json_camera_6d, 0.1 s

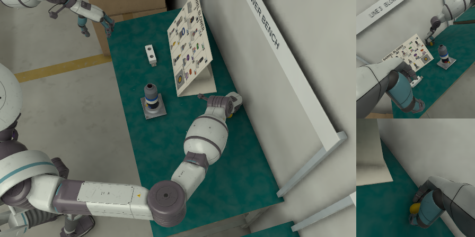R 232 -32 1495, 2 46 89, 70 -64 31, 36, tips 21 27 153, 30 85 155, 6 83 155. L -347 -370 1395, 1 46 89, -100 4 0, 69, tips 22 -13 154, 30 -103 155, 6 -103 155. Base. Camera 1340, -2 -46 -89
{"right": {"position": [0.232, -0.032, 1.495], "rotation": [-0.712, -0.615, 0.338, 0.702, -0.639, 0.315], "gripper": 0.036, "thumb": [0.021, 0.027, 0.153], "index": [0.030, 0.085, 0.155], "middle": [0.006, 0.083, 0.155]}, "left": {"position": [-0.347, -0.370, 1.395], "rotation": [0.036, 0.886, -0.462, -0.999, 0.038, -0.004], "gripper": 0.069, "thumb": [0.022, -0.013, 0.154], "index": [0.030, -0.103, 0.155], "middle": [0.006, -0.103, 0.155]}, "base": [0.000, 0.000, 0.000]}

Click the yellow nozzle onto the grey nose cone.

{"right": {"position": [0.232, -0.031, 1.496], "rotation": [-0.713, -0.614, 0.338, 0.701, -0.638, 0.319], "gripper": 0.027, "thumb": [0.021, 0.031, 0.153], "index": [0.030, 0.078, 0.155], "middle": [0.006, 0.077, 0.155]}, "left": {"position": [-0.346, -0.370, 1.395], "rotation": [0.036, 0.886, -0.462, -0.999, 0.038, -0.004], "gripper": 0.070, "thumb": [0.022, -0.013, 0.154], "index": [0.030, -0.103, 0.155], "middle": [0.006, -0.103, 0.155]}, "base": [0.000, 0.000, 0.000]}
